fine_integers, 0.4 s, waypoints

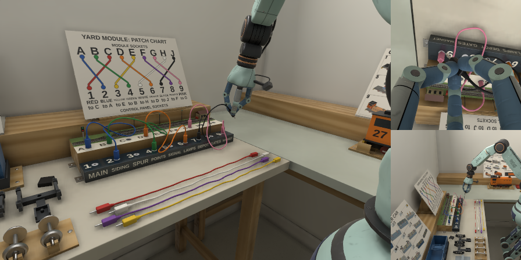R 494 -202 142, 20 4 -98, 30 95 10, 4, tips 0 -5 144, 12 4 146, -11 4 146. Base. Camera -39 349 326, 76 -56 -33, -58 -81 4
49442,-20231,14201,4541,29072,995,363,0,-508,14409,1193,443,14625,-1093,399,14632,0,0,0

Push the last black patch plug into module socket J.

55058,-21868,16955,7457,27250,6001,0,0,-162,14201,-203,34,13924,301,-95,13844,6,1,0
